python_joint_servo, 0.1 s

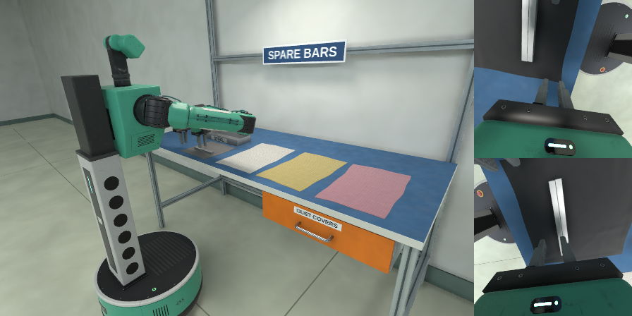R joints 74 24 -85 115 76 -95 2, 453 -26 853, 0 0 -100, 100 -3 0, 30. L joints 71 38 -82 127 76 -97 -4, 416 112 860, -1 0 -100, -100 3 1, 20. Torso joints 581. Base. Camera -477 -1220 1332, 67 65 -36, 68 -73 -5
right.servo_j([1.288, 0.423, -1.484, 2.012, 1.320, -1.650, 0.026])
right.gripper.move(0.030)
left.servo_j([1.231, 0.656, -1.423, 2.224, 1.323, -1.685, -0.064])
left.gripper.move(0.020)
torso.move(0.581)
base.move(0.000, 0.000, 0.000)

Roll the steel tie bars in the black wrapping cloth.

right.servo_j([1.277, 0.470, -1.486, 2.083, 1.314, -1.653, 0.051])
right.gripper.move(0.032)
left.servo_j([1.221, 0.614, -1.435, 2.210, 1.305, -1.686, -0.036])
